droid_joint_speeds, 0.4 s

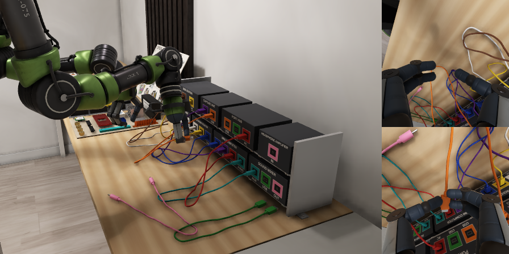R joints -23 5 95 -28 -111 -44, 496 -102 896, 29 10 -95, 41 89 22, 7, tips 0 -13 127, 12 10 129, -12 12 131. L joints -31 -16 115 -34 -77 -118, 383 110 896, 2 -3 -100, 87 49 0, 32, tips 0 25 130, 12 -24 131, -12 -24 131. Torso joints 736. Base. Camera 114 -978 1305, 39 85 -36, 91 -42 0

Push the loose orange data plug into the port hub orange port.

[0.12, 0.43, -0.40, -0.24, 0.22, -1.18, 1.00, 0.000, 0.000, 0.000, 0.000, 0.000, 0.000, 0.000, 0.000, 0.000, 0.00, 0.00, 0.00, 0.00, 0.00, 0.00, 0.75, 0.000, 0.000, 0.000, 0.000, 0.000, 0.000, 0.000, 0.000, 0.000, 0.000, 0.000, 0.000, 0.000]
